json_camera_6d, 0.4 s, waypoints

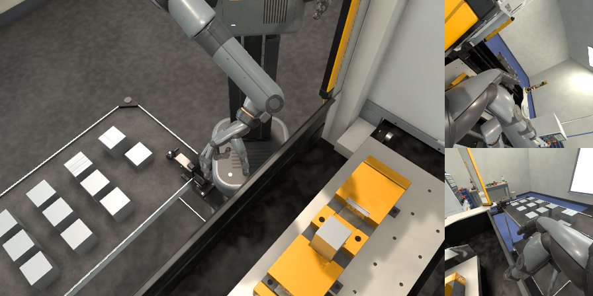R 10 61 995, 4 97 23, -100 3 4, 84, tips 17 -4 124, 28 97 125, 6 97 125, -13 41 67. L 167 -346 830, -51 71 -48, -85 -52 12, 96, tips 17 13 122, 29 -106 124, 6 -107 125, -18 -107 121. Camera 1987, -5 -53 -85
{"right": {"position": [0.010, 0.061, 0.995], "rotation": [-0.033, 0.234, -0.972, -0.999, 0.034, 0.042], "gripper": 0.084, "thumb": [0.017, -0.004, 0.124], "index": [0.028, 0.097, 0.125], "middle": [0.006, 0.097, 0.125], "ring": [-0.013, 0.041, 0.067]}, "left": {"position": [0.167, -0.346, 0.830], "rotation": [0.162, -0.468, -0.869, -0.845, -0.520, 0.122], "gripper": 0.096, "thumb": [0.017, 0.013, 0.122], "index": [0.029, -0.106, 0.124], "middle": [0.006, -0.107, 0.125], "ring": [-0.018, -0.107, 0.121]}}

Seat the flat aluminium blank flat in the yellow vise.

{"right": {"position": [-0.108, 0.001, 1.064], "rotation": [-0.298, 0.237, -0.925, -0.932, -0.284, 0.228], "gripper": 0.084, "thumb": [0.016, -0.004, 0.124], "index": [0.028, 0.097, 0.125], "middle": [0.006, 0.097, 0.125], "ring": [-0.013, 0.041, 0.066]}, "left": {"position": [0.167, -0.346, 0.830], "rotation": [0.163, -0.468, -0.869, -0.845, -0.520, 0.122], "gripper": 0.096, "thumb": [0.017, 0.013, 0.122], "index": [0.029, -0.106, 0.124], "middle": [0.006, -0.107, 0.125], "ring": [-0.018, -0.107, 0.121]}}
